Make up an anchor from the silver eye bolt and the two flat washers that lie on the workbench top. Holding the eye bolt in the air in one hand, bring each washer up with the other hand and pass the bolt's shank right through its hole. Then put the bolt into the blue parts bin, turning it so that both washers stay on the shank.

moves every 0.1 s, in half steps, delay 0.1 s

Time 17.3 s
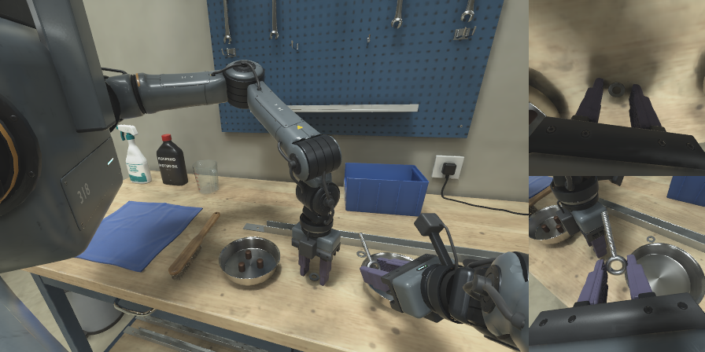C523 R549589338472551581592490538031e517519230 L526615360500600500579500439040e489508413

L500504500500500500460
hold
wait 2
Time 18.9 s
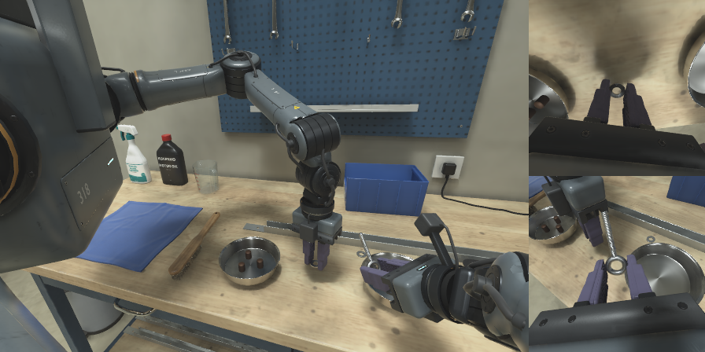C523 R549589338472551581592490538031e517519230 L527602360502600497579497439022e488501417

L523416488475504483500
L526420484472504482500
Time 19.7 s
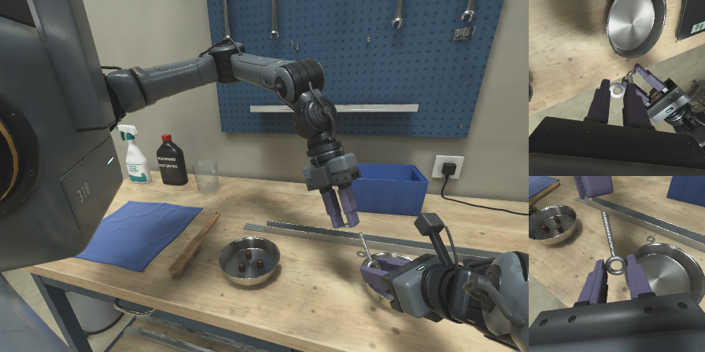C523 R549589338472551581592490538031e517518230 L540572350526589461570455444022e478495435

L509496490494500496500
hold
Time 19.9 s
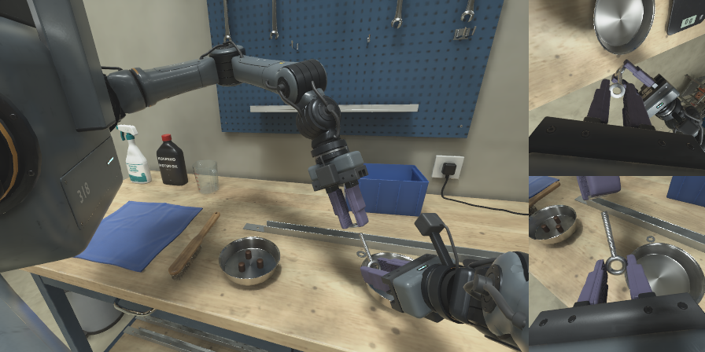C523 R549589338472551581592490538031e517518230 L543571347528586457568451446022e478496435

hold
hold
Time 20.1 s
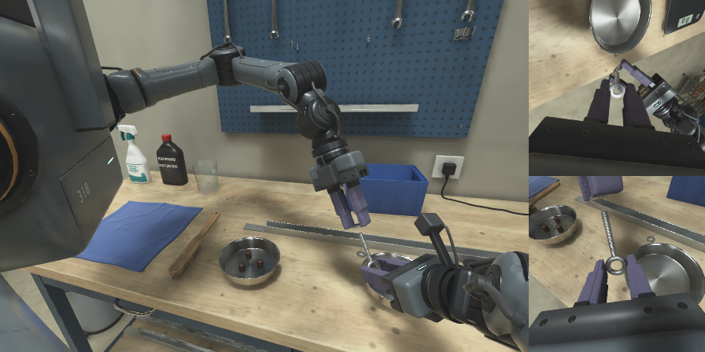C523 R549589338472551581592490538031e517518230 L543571347529585456568450447022e478497435

L502506495
L505512490503502501500
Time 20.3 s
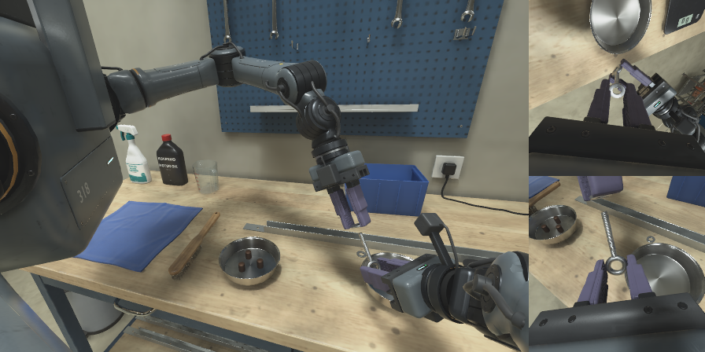C523 R549589338472551581592490538031e517518230 L543571347529585456568450447022e478497435

L505516490e509498484
L506516492
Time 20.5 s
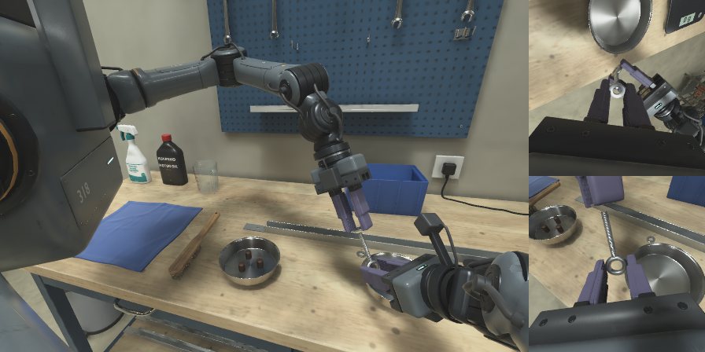C523 R549589338472551581592490538031e517518230 L544572345528586457568451445022e479497434

L507522489
L510530486
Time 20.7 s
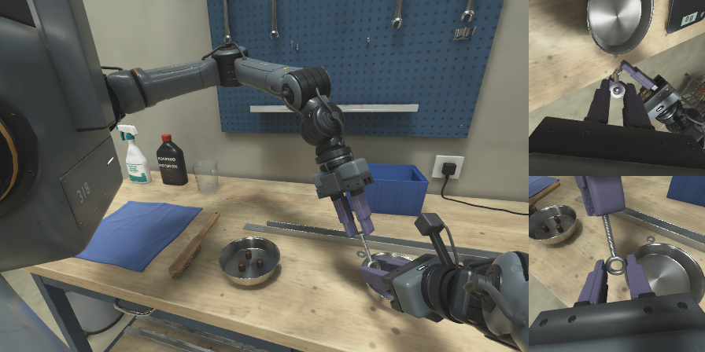C523 R549589338472551581592490538031e517518230 L545574344528586457568451445022e480497432

L510536481
L512536481
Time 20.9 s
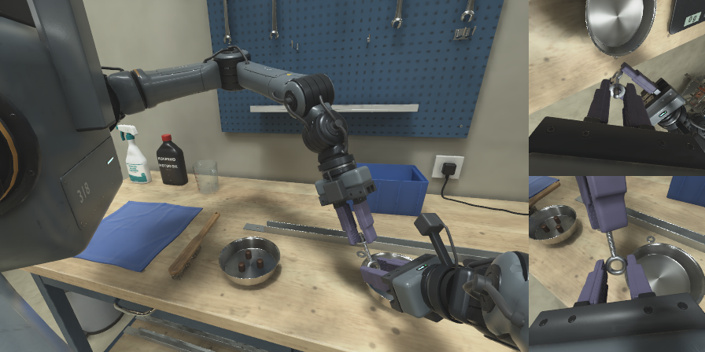C523 R549589338472551581592490538031e517518230 L546578343528586457568451445022e482499430

L509532484
L509524488
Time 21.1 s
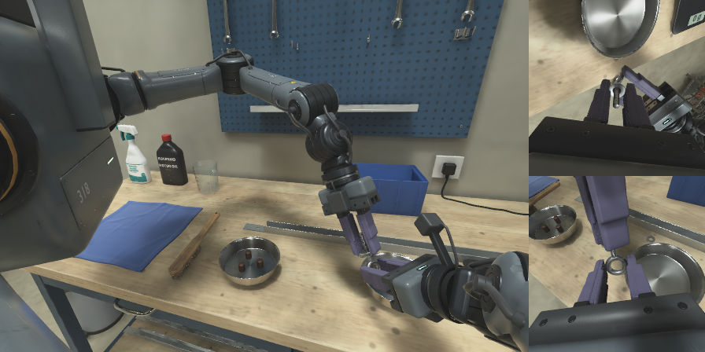C523 R549589338472551581592490538031e517518230 L547582341528586457568451445022e483502428

L504512494
hold
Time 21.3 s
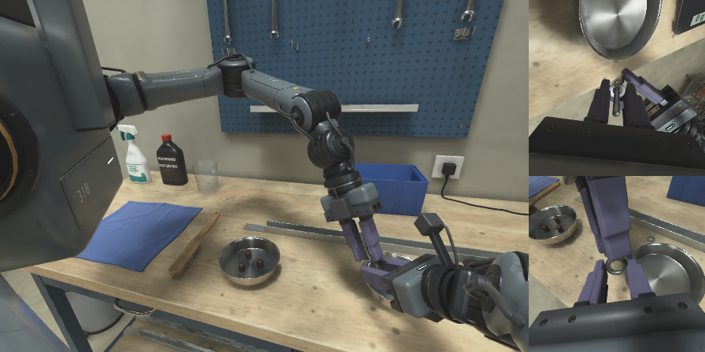C523 R549589338472551581592490538031e517518230 L548585340528586457568451445022e484504426

L500500500
hold
L500500500500500500518
hold
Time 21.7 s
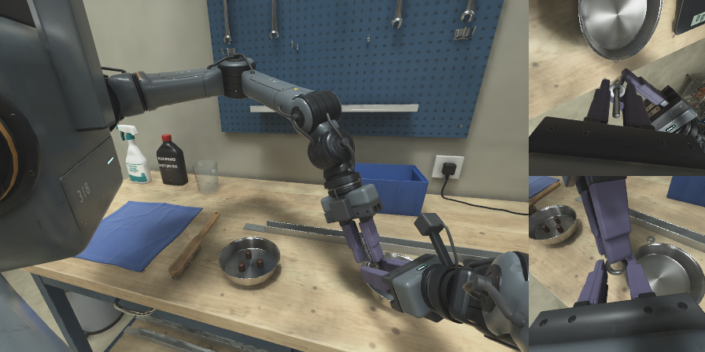C523 R549589338472551581592490538031e517518230 L548585339528586457568451445022e484504426

hold
hold
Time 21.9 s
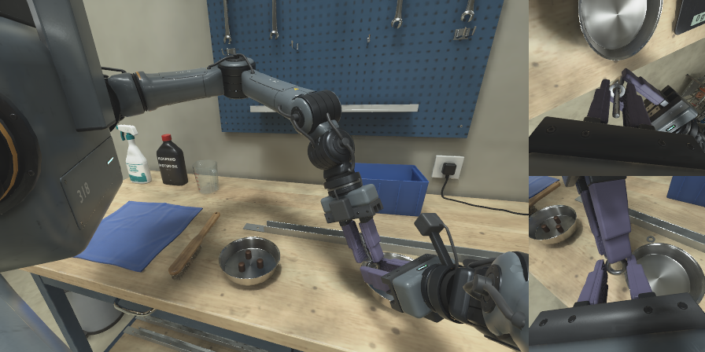C523 R549589338472551581592490538031e517518230 L548585339528586457568451445024e484504426

hold
hold
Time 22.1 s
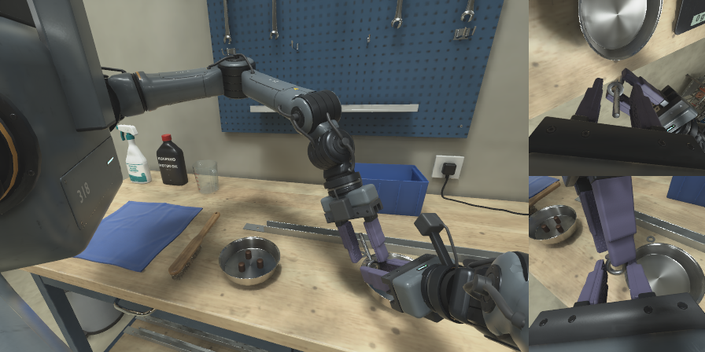C523 R549589338472551581592490538031e517518230 L548585339528586457568451445040e484504426

L499498503
L494482508
L489464517
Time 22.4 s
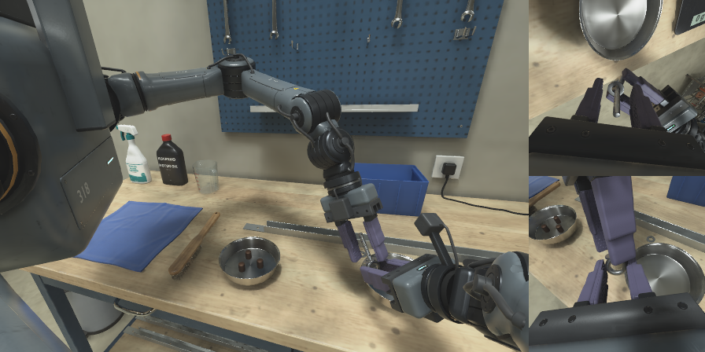C523 R549589338472551581592490538031e517518230 L547584340528586457568451445040e484504426

L483444529
L479436543501498502500e471456538
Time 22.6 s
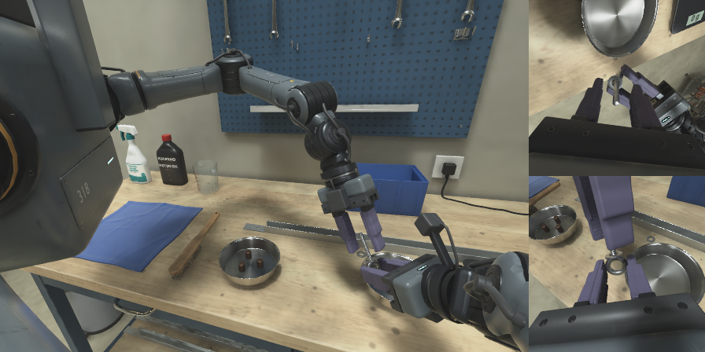C523 R549589338472551581592490538031e517518230 L546579342528586457568451445040e483502429

L489460563509496507500e477458525
L503498580518494515500e491470503
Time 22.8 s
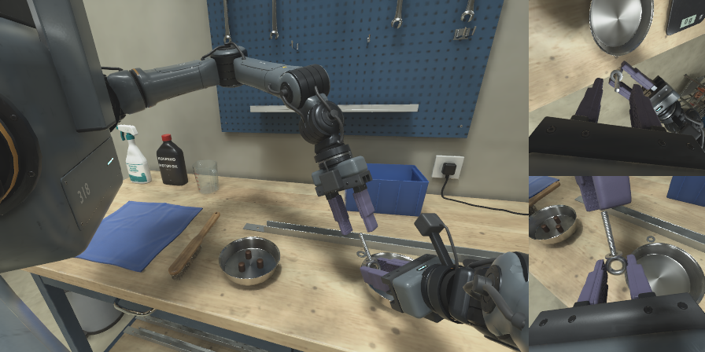C523 R549589338472551581592490538031e517518230 L544572348528587458569452446040e480497433

L520534580524492519500
L532558573526490520500
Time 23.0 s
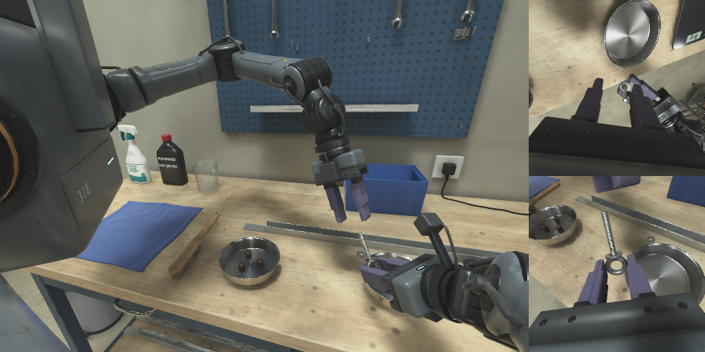C523 R549589338472551581592490538031e517518230 L545574357523591466573461444040e478494434

L538572559526490520500
L542578551526490518500
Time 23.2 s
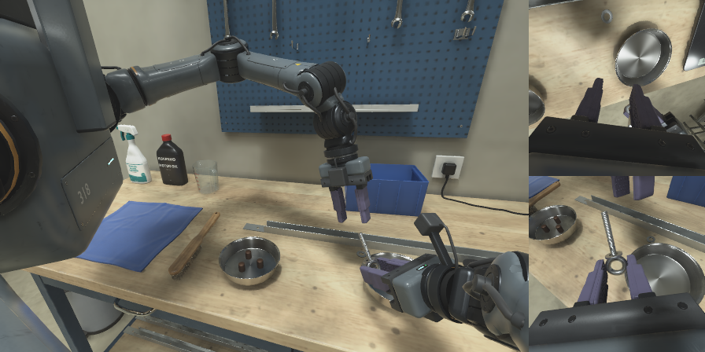C523 R549589338472551581592490538031e517519230 L549581365517596476578473444040e481494429

L544580546526490518500
L541582545524490519500
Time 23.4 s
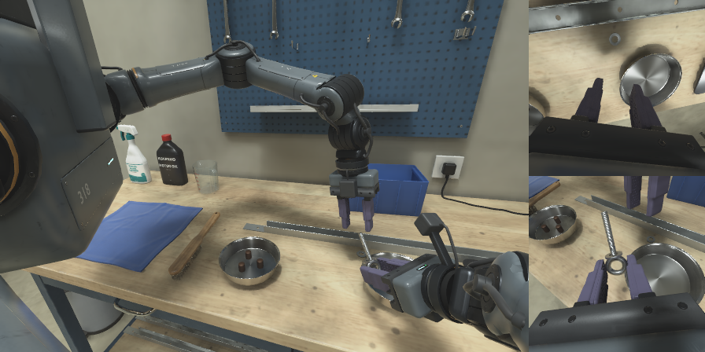C523 R549589338472551581592490538031e517519230 L553590370510598486582484445040e485497421

L535578534520492514500
L526572525516496509500
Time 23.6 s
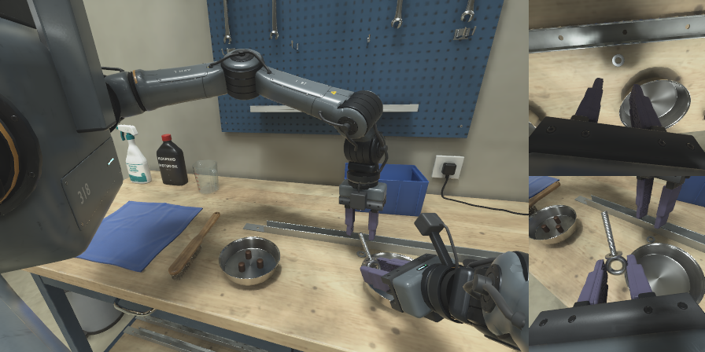C523 R549589338472551581592490538031e517519230 L558598375503600494584494447040e490502410

L514558514
L506540504
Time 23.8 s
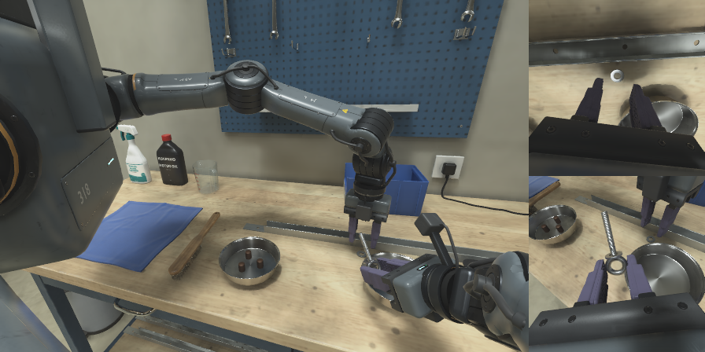C523 R549589338472551581592490538031e517519230 L560606377500600499585500448040e492509399

L503522501
hold
